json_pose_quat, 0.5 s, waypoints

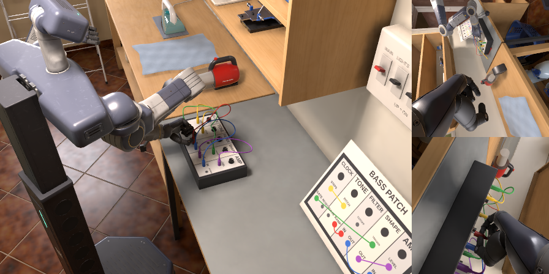R 421 -121 931, 41 -85 -34, 90 44 0, 0, tips 18 39 106, 19 58 108, 6 45 63, -10 43 56, -22 42 51. L 425 518 1111, 82 0 -57, 0 100 -1, 8, tips 18 -30 107, 18 -64 108, 7 -43 74, -10 -40 66, -21 -39 60. Base. Camera -356 -1067 2053, 49 56 -67, 73 -68 -3
{"right": {"position": [0.421, -0.121, 0.931], "rotation": [0.489, 0.435, 0.692, -0.304], "gripper": 0.000, "thumb": [0.018, 0.039, 0.106], "index": [0.019, 0.058, 0.108], "middle": [0.006, 0.045, 0.063], "ring": [-0.010, 0.043, 0.056], "little": [-0.022, 0.042, 0.051]}, "left": {"position": [0.425, 0.518, 1.111], "rotation": [0.462, -0.003, 0.887, -0.003], "gripper": 0.008, "thumb": [0.018, -0.030, 0.107], "index": [0.018, -0.064, 0.108], "middle": [0.007, -0.043, 0.074], "ring": [-0.010, -0.040, 0.066], "little": [-0.021, -0.039, 0.060]}, "base": [0.000, 0.000, 0.000]}

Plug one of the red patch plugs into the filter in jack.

{"right": {"position": [0.418, -0.121, 0.916], "thumb": [0.022, 0.060, 0.091], "index": [0.023, 0.038, 0.095], "little": [-0.021, 0.042, 0.050]}, "left": {"index": [0.017, -0.064, 0.108], "little": [-0.021, -0.039, 0.059]}}
